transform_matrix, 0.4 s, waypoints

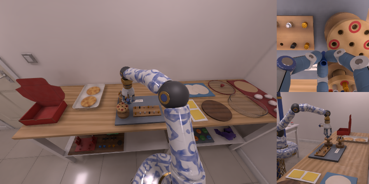R 498 307 152, 1 0 -100, 29 96 1, 7, tips 0 -10 146, 11 6 146, -11 6 146. Base. Camera 23 164 686, 74 11 -66, 15 -99 0
matrix: -0.956 0.293 0.011 0.498 0.293 0.956 0.003 0.307 -0.009 0.006 -1.000 0.152; gripper: 0.007; thumb: 0.000 -0.010 0.146; index: 0.011 0.006 0.146; middle: -0.011 0.006 0.146
base: 0.000 0.000 0.000

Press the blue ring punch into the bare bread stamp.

matrix: -0.948 0.319 0.011 0.475 0.319 0.948 0.005 0.356 -0.008 0.009 -1.000 0.164; gripper: 0.000; thumb: 0.000 0.000 0.141; index: -0.002 -0.001 0.138; middle: 0.002 -0.001 0.138
base: 0.000 0.001 0.000
